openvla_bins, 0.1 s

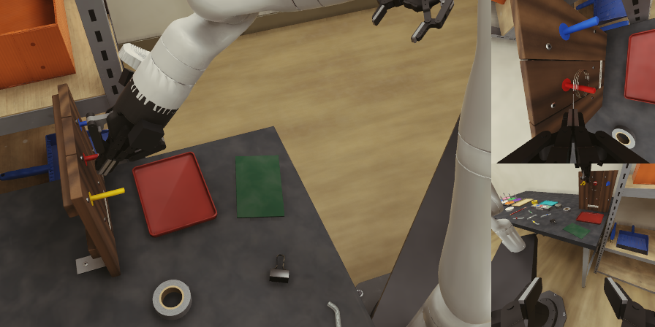R 303 -275 946, -57 82 7, -69 -52 50, 85. L -207 -5 708, -60 65 47, 74 22 63, 0. Camera 1607, -1 -63 -78

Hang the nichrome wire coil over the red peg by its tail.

128 128 128 128 128 128 255 128 128 128 128 128 128 0
